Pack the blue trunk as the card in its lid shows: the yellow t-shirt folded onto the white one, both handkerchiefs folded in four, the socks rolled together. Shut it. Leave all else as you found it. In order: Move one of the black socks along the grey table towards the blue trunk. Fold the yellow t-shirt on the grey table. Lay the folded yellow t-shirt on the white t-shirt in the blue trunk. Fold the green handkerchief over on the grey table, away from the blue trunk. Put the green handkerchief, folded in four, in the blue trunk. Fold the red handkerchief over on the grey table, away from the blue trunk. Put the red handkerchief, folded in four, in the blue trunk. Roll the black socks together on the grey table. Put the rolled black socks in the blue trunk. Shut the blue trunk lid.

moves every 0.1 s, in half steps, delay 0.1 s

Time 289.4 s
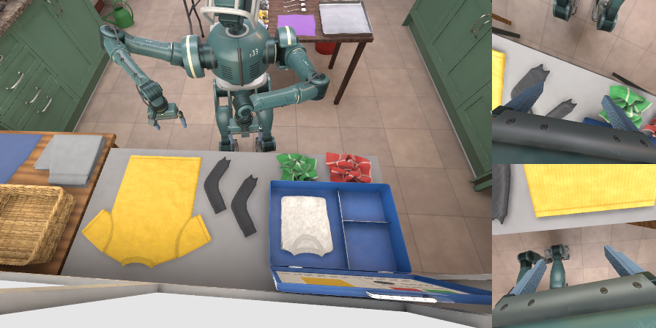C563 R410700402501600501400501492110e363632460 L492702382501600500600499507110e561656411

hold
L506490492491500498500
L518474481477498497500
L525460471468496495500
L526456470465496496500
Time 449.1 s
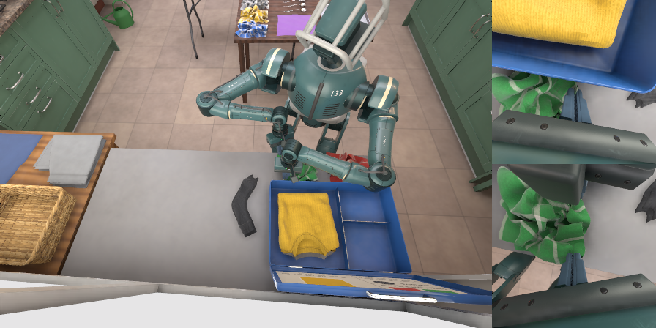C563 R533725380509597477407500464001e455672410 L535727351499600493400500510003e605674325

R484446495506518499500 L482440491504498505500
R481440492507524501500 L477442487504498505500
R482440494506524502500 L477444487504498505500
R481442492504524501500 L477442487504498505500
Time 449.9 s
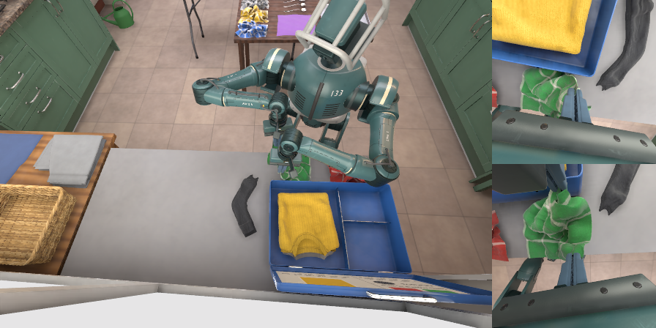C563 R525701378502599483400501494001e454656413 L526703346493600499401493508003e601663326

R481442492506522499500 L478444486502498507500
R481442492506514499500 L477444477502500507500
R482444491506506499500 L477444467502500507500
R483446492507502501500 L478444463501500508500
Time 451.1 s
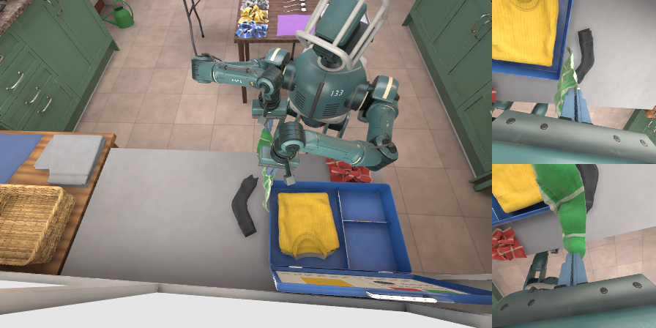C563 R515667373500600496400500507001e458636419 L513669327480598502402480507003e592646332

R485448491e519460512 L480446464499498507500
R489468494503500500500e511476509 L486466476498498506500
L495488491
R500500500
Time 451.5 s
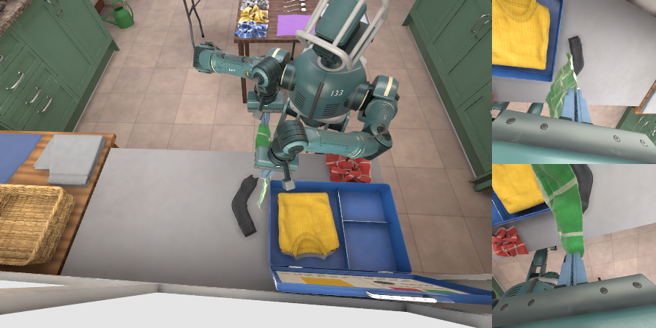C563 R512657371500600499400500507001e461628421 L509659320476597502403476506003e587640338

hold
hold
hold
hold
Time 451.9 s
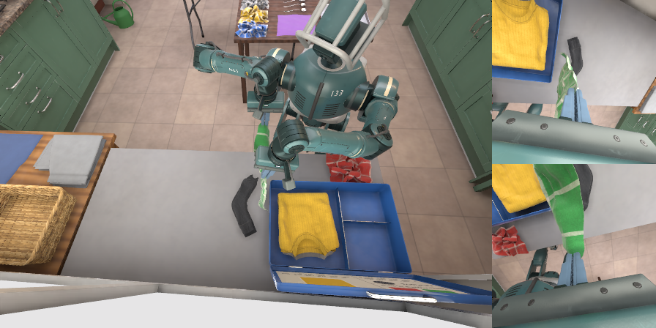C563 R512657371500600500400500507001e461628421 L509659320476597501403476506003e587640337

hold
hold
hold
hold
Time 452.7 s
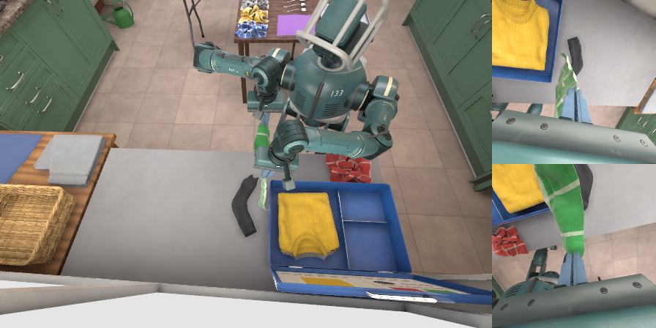C563 R512657371500600500400500507001e461628421 L509659320476597501403476506003e587640337

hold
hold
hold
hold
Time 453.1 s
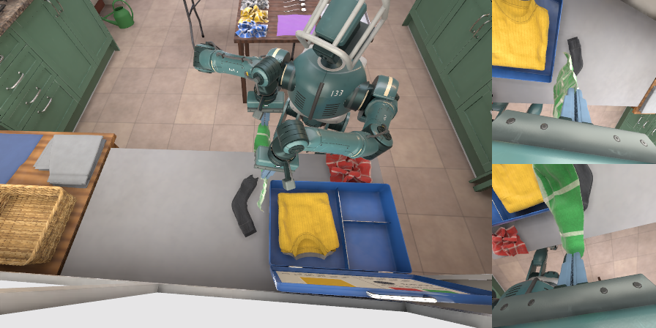C563 R512657371500600500400500507001e461628421 L509659320476597501403476506003e587640337

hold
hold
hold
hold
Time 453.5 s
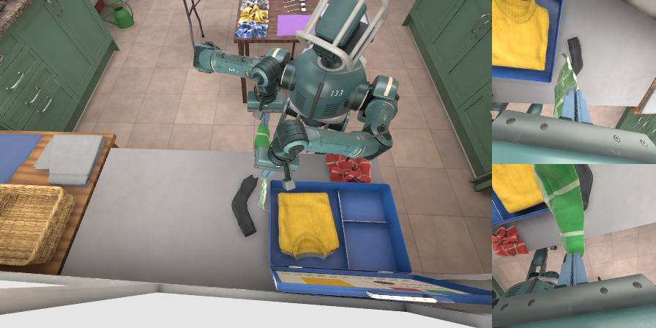C563 R512657371500600500400500507001e461628421 L509659320476597501403476506003e587640337

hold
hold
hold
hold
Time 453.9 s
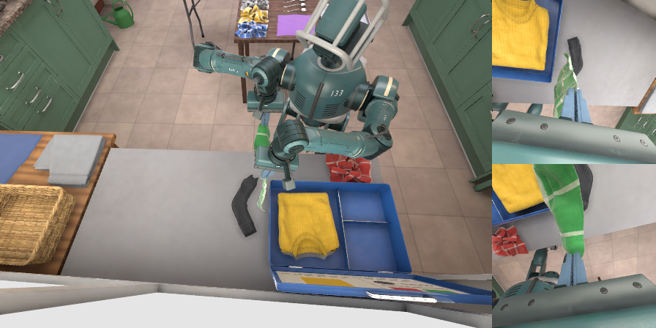C563 R512657371500600500400500507001e461628421 L509659320476597501403476506003e587640337

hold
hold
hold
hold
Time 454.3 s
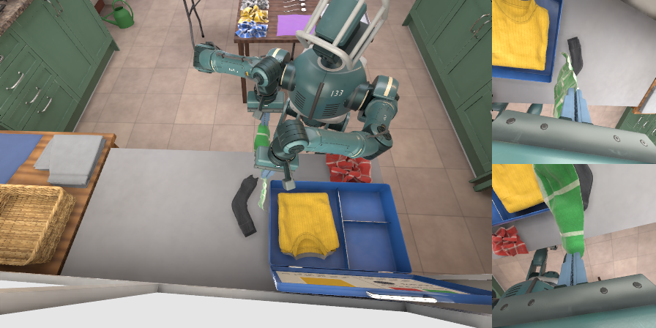C563 R512657371500600500400500507001e461628421 L509659320476597501403476506003e587640337

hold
B501498500
B502495501
B503492501
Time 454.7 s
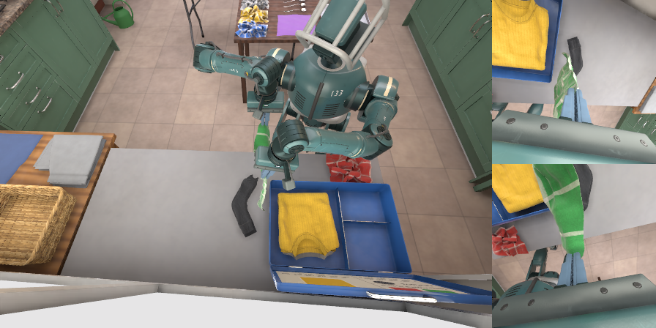C563 R511657371500600500400500507001e460628421 L508659320476597501403476506003e586640337

B504490502
B505487502
B507484503
B508481503
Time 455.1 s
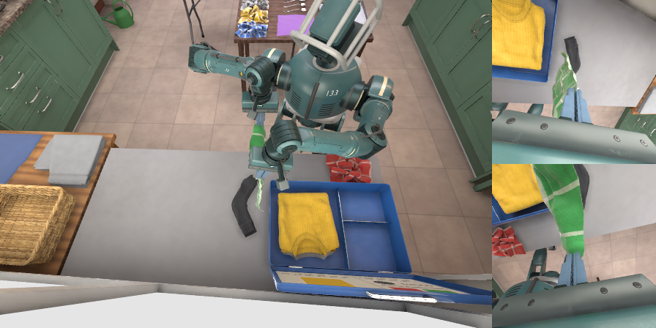C563 R506657371500600500400500506001e455628420 L503659320476597501403476505003e581640338

B509479503
B509477503
B510474504
B511472504
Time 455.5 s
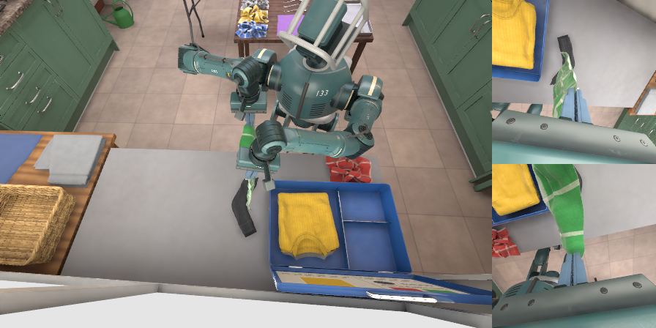C563 R498657371500600500400500505001e448628420 L496659320476597501403476505003e575640338

B512470505
B513468505
B514466505
B514465505
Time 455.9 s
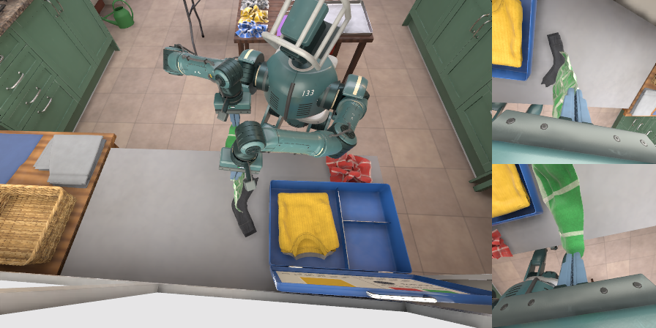C563 R483657371500600500400500504001e431628419 L482659320476597500403476503003e559640339

B515463506
B516462506
B516461506
B516460506
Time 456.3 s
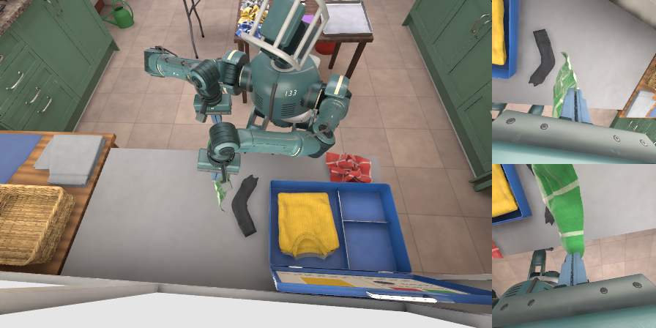C563 R469657370500600500400500502001e418628418 L468659319476597500403476502003e548640340

B516459506
B517459506
B517459506
B517459507
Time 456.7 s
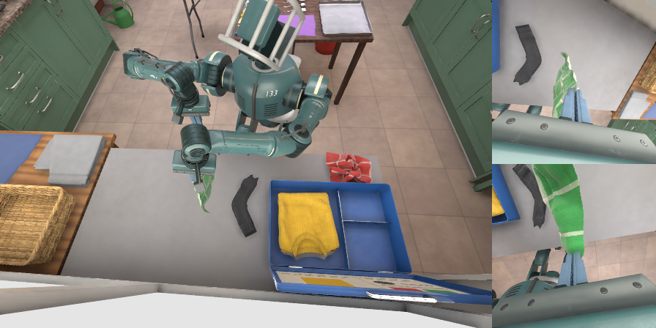C563 R450657369500600500400500500001e396628416 L450659318476597499403476500003e527640341

B517458507
B516459506
B516460506
B516461506
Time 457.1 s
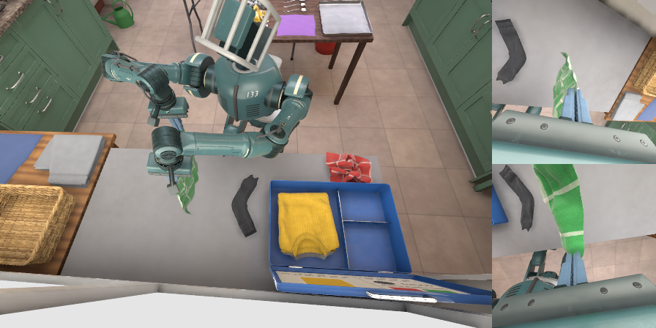C563 R434657368500600500400500498001e382628414 L436659317476597499403476498003e514640341

B516461506
B515462506
B515463506
B514465505
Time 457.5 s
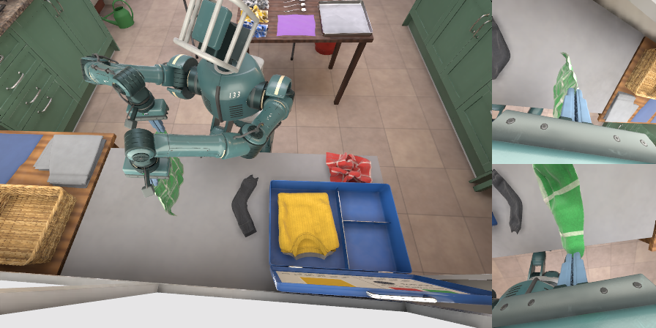C563 R418657367500600500400500497001e365628412 L420659316476597499403476496003e498640341

B513467505
B513469505
B512471504
B511473504
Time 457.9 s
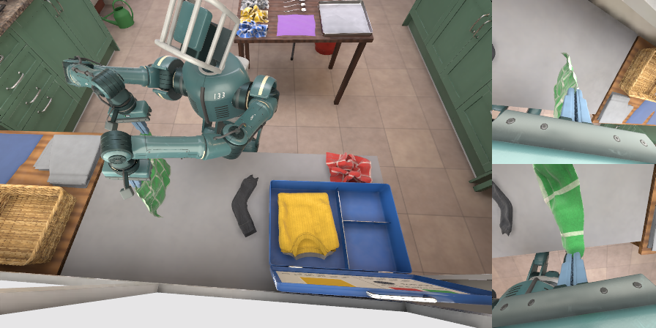C563 R404657366500600500400500495001e350628409 L407659314476597498403476495003e485640341

B510475504
B509477504
B508480503
B507483502
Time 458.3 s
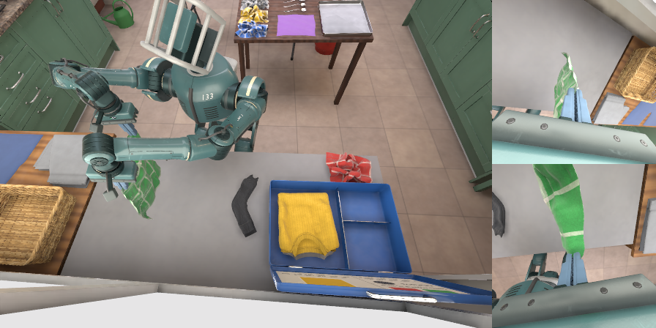C563 R394657364500600500400500494001e339628407 L398659313476597498403476494003e474640340

B506486502
B505488502
B504491502
B502494501
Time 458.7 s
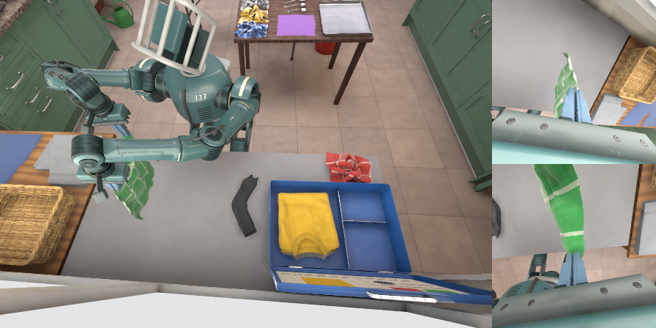C563 R388657364500600500400500494001e332628406 L392659313476597498403476493003e468640340

B501497500
hold
hold
hold
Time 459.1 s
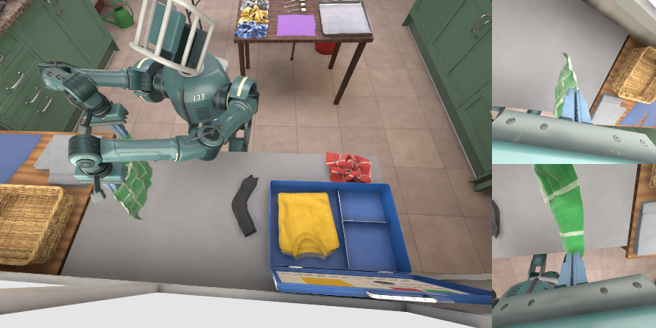C563 R387657364500600500400500494001e331628406 L391659312476597498403476493003e466640340

hold
R500520500499504507500e505490504 L491520493500504500500
R502540501501510516500e511480506 L481540485500510497500
R502550501500512520500e514482498 L476550482501512496500
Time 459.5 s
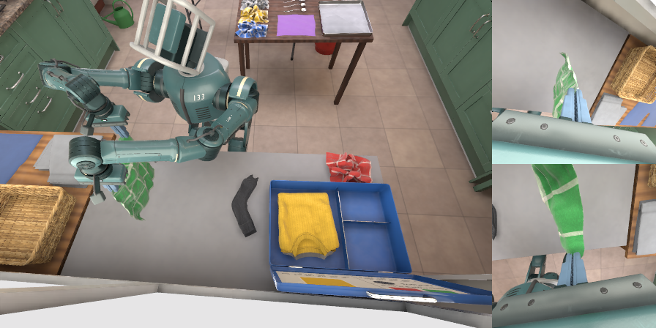C563 R387660364497600500400497495001e331627406 L390662312476597498403476495003e466640340

R502550501500512520500 L476548482500512497500
R502550501501512518500 L476548482500512497500
R504550501501510516500 L481550482500512497500
R517548501501506506500 L503550490499506492500
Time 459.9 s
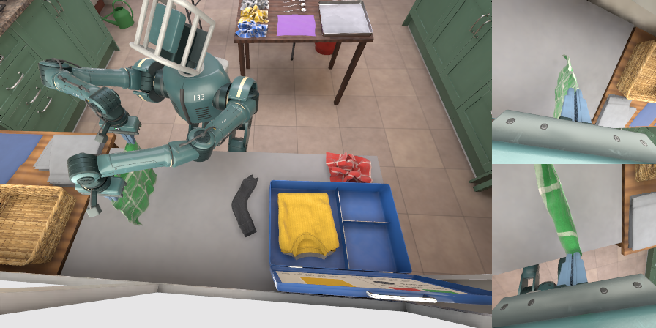C563 R388671364483599501402483504001e334625404 L385672308479598501402479504003e459644342

R531546499499502494500 L528548494499502489500
R541548499500502487500 L542548495498500486500
R542546498498500486500 L544548496500500487500
R545542497500500487500e510510480 L544544499500500487500
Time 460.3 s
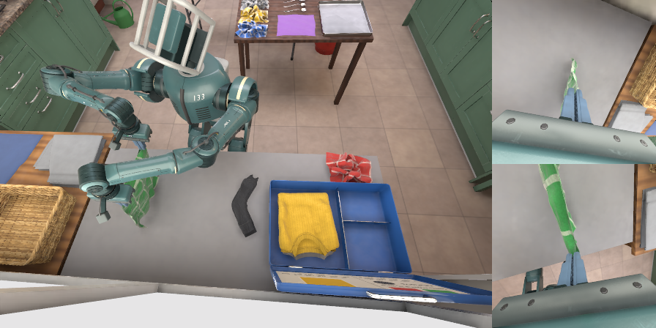C563 R394681364487599501401487507001e335628400 L391682307487599501401487506003e462650339

R548538497500500490500e517508475 L548538497500500490500
R548536497499500492500e517518468 L550536498501500493500
R548536497499500492500 L548536497501500493500
R548536497499500492500 L548536497501500493500
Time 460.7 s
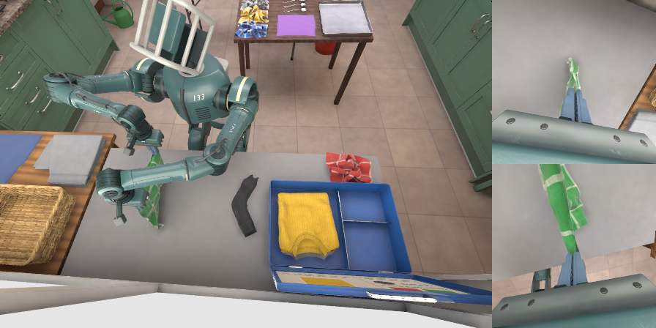C563 R404689363493600500400493506001e338631394 L400690306493600500400493506003e471655334

R548534497501500493500 L548536497499500492500
R548534497501500493500 L548536497499500492500
R548536497499500492500 L547536498501500493500
R550538498 L550538498501500496500
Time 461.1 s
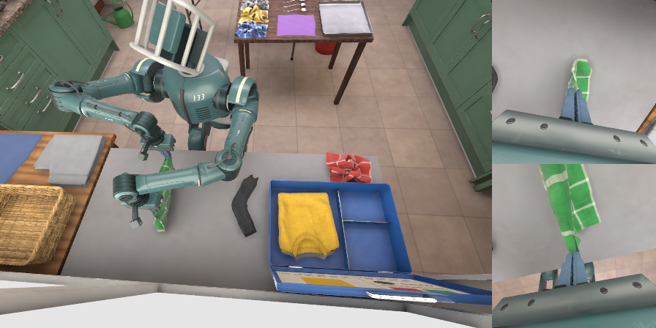C563 R414696362499600501400499506001e343634387 L410698306498600500400498506003e480659331

R552538498 L552538498
R554538496 L554538496
R554538496 L554538496
R554538496 L554540496
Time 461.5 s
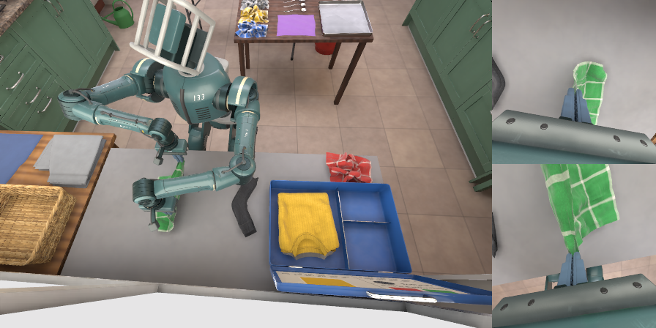C563 R426705361500600500400500506001e354638379 L423707305499600500400499506003e494665329

R555538497e555510472 L554540496
R554538496e555510475 L554538496
R554538496 L554536496
R550536498 L550534498
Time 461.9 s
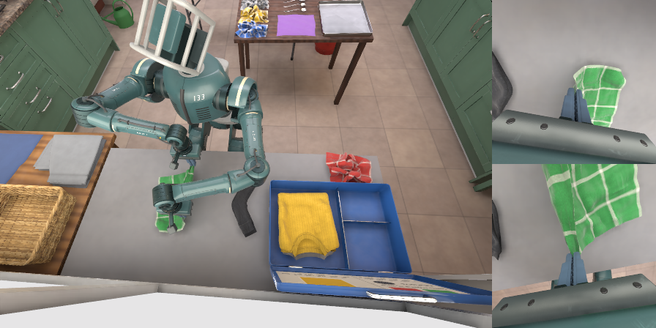C563 R437713361500600500400500506001e365640373 L434715304499600500400499506003e505670329

R547532498 L545532497501500498500
R544528496 L544530496
R544530496 L544530496
R545530497 L545530497
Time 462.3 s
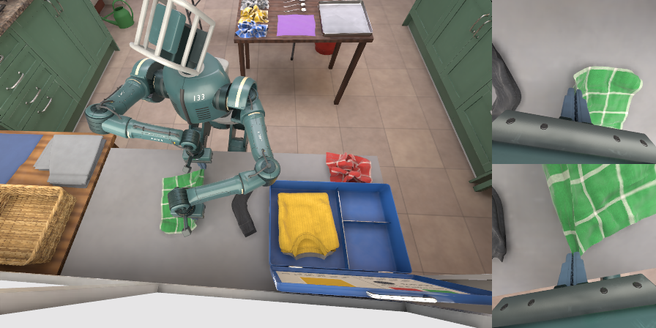C563 R446719360500600500400500506001e373643370 L442721304500600500400500506003e511672331

R545530497 L545530497
R544528499 L544530499
R541526499 L540528498
R527518498 L527518498
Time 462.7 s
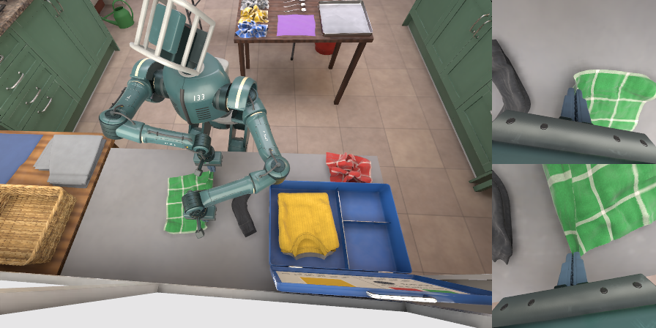C563 R455725360500600500400500506001e382648367 L452727303500600500400500506003e520675333

hold
hold
hold
hold
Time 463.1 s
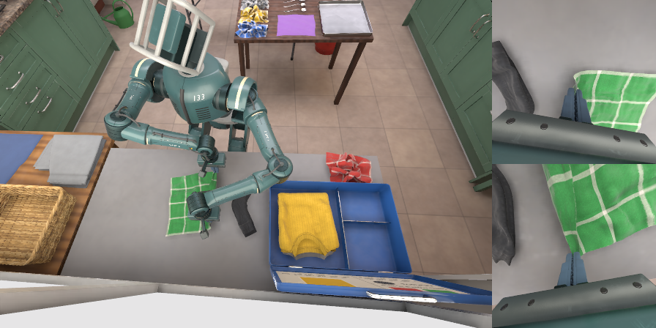C563 R457727359500600500400500506001e386650367 L454728303500600500400500506003e523676334

hold
R482488496500496500500e485486503 L492488497500496500500
R467476494500492500500 L484478495500492500500
R457472494500490500500 L478470493500490500500
R457474494502490501500 L478472493500490500500
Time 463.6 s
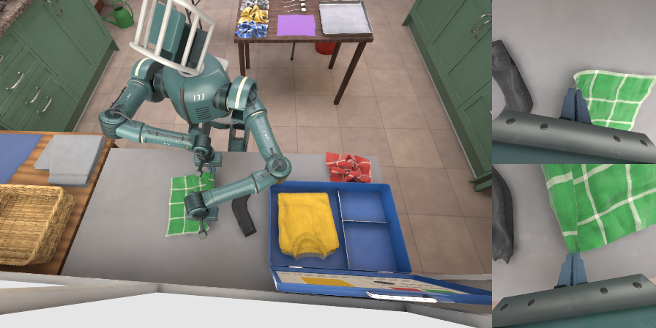C563 R453724359501600500400501503001e382647367 L452726302500600500400500503003e521675334

R457480494502492501500 L475478493500492500500
R457484494500494500500 L469486494500494500500
R457488494499494502500 L467488494498494499500
R457488494499494502500 L467488494498494499500
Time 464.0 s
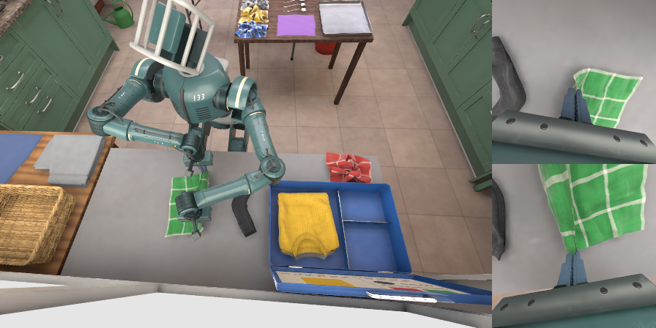C563 R443719357500600500400500496001e371645370 L445721301500600500400500497003e514673331

R457490494500494500500 L465488496500494500500
R457490494500494500500 L465490496500494500500
R458498495502494501500 L467498494499494502500
R461506495e467496513 L468506495499496502500
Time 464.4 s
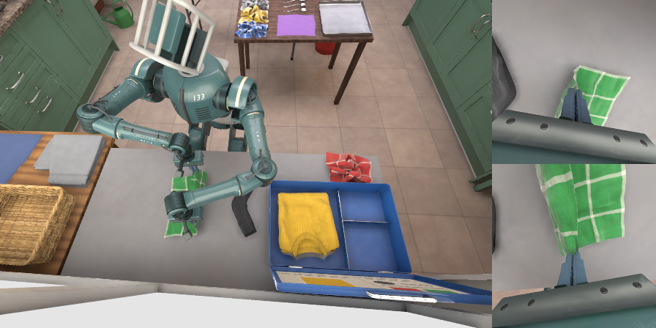C563 R435717356500600500400500493001e365644372 L439719300500600500400500493003e509672330

R462510496500498500500 L468510495500496500500
R461510495500496500500 L468510495500496500500
R461510495 L465508496500496500500
R461512495500498500500 L465510496
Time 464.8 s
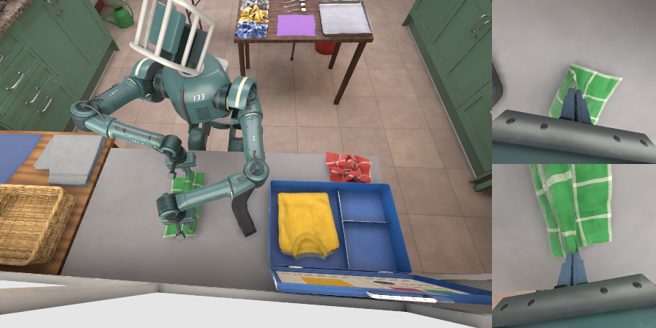C563 R426720355500600500401500490001e356645375 L431721299500600500401500490003e500673329

R460518496500498500500 L467518494
R458526495 L465526493
R457530494 L462530493
R458530495 L464530495
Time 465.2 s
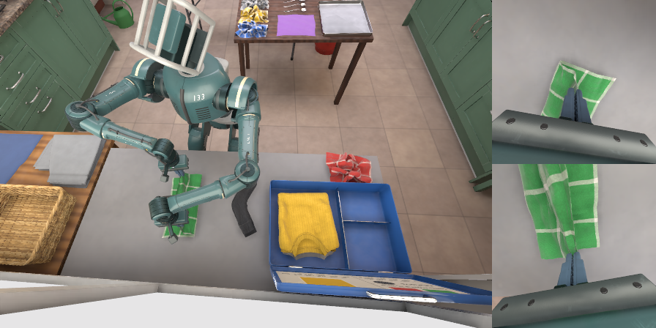C563 R417724354500600500401500489001e349648377 L424726298500600500401500489003e492674329

R467528497 L472526496
R477524497 L480524497
R481524498 L485524496499498502500
R484522501 L487524497
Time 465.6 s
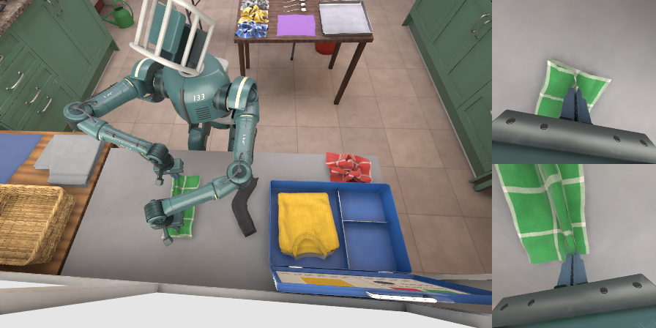C563 R412729353500600500401500489001e345650379 L419731297500600500401500489003e488676330

R490514500 L491514498
L496504499
hold
hold
hold
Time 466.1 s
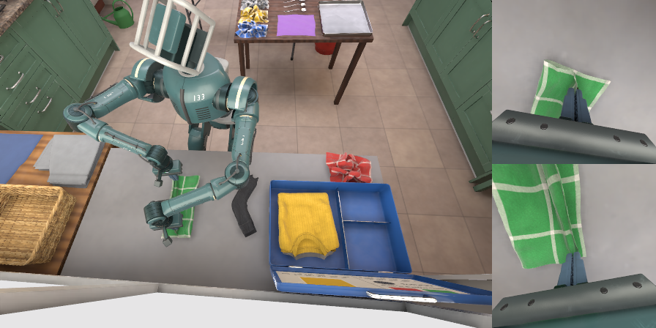C563 R410731353500600500401500489001e344652379 L417733297500600500401499489003e486678330

hold
L500498500
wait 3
R498506499500504500500 L498504496500504500500
R500510497500508500500 L496508492500508497500
R498512496500508500500 L495512491500510497500
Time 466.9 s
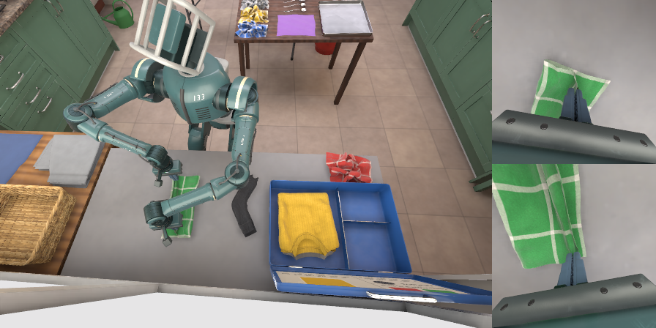C563 R410732353500600500400500490001e344652379 L417733297499600500401499490003e486678330

R497510498500508500510e504498498 L493510492500510500510
R496506499500506500506 L494508495500506500507
R496502499500502500505 L491504498500502500512
R493500499 L490500500
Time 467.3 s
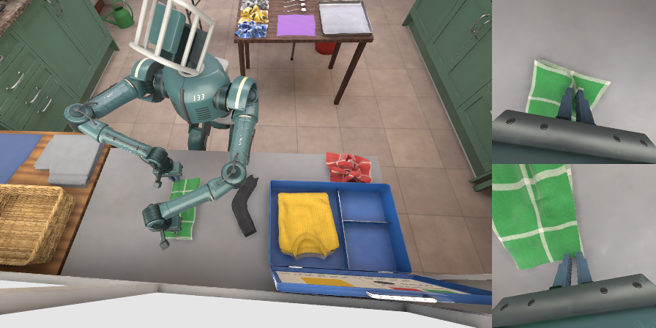C563 R410734352500600500400500496011e344652379 L416735296500600500400500496009e483678331

R493500499500500500506 L490500500500500500513
R493500499 L490500500
R493500499500500500506 L490500500500500500508
R493500499 L490500500
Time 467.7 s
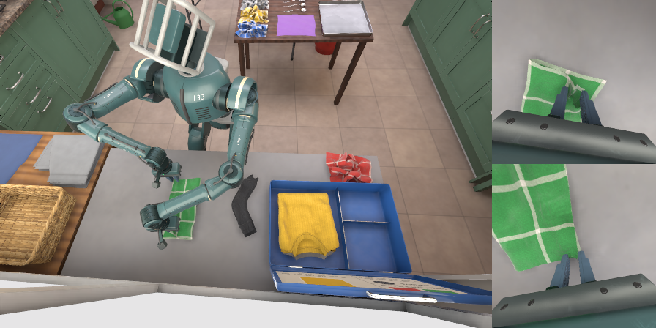C563 R408734352500600500400500496017e343653380 L414736296501600500400501496024e480678331

R494500501500500500506 L491500498500500500508
R494500501 L491500498
R493500499500500500506 L490500500500500500508
R493500499 L490500500
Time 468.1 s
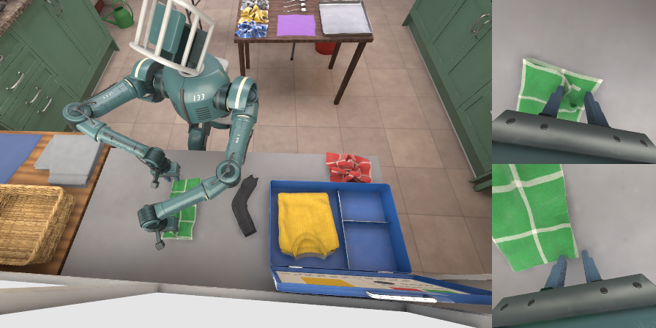C563 R407734352500600500400500496034e342653381 L412736295501600500400501496045e477678332

R493500499 L491500498
R494498498 L493498499
R494498498 L494496501
R494496501 L494496501
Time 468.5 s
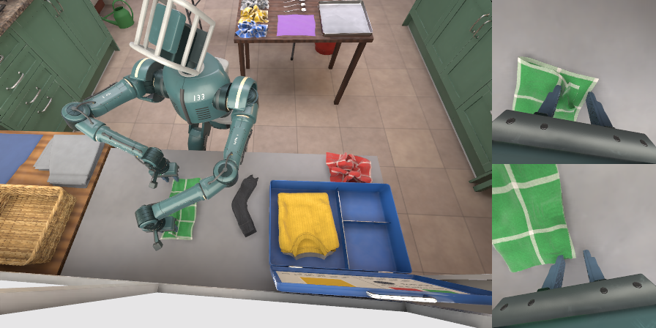C563 R405734352500600500400500496035e341653381 L410736295501600500400501496048e476678332

R494496501 L493496499
hold
hold
hold
